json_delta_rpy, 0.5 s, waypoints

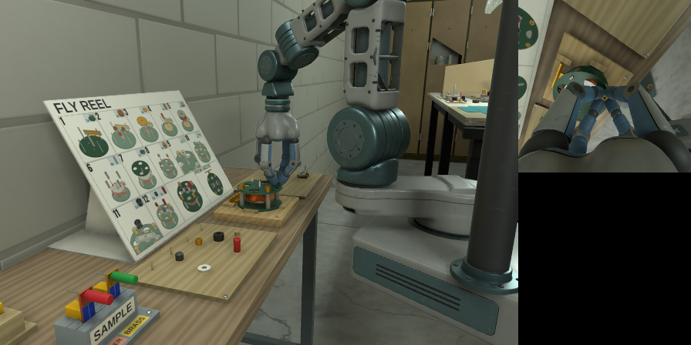R 437 107 74, 0 0 -100, -96 -29 0, 8, tips 0 -13 157, 13 0 157, 0 13 157, -14 0 157. Base. Camera -233 713 317, 75 -62 -25, -64 -77 -1

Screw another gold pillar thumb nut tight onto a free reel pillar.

{"arm": {"position": {"x": 0.1, "y": 0.2, "z": 1.3}, "rotation": {"roll": 0.0, "pitch": 0.0, "yaw": 13.4}, "grip": 0.09, "thumb": {"thumb_x": 0.0, "thumb_y": -4.7, "thumb_z": 0.2}, "index": {"index_x": 4.6, "index_y": 0.0, "index_z": 0.2}, "middle": {"middle_x": 0.0, "middle_y": 4.5, "middle_z": 0.1}, "ring": {"ring_x": -4.8, "ring_y": 0.0, "ring_z": 0.0}}}
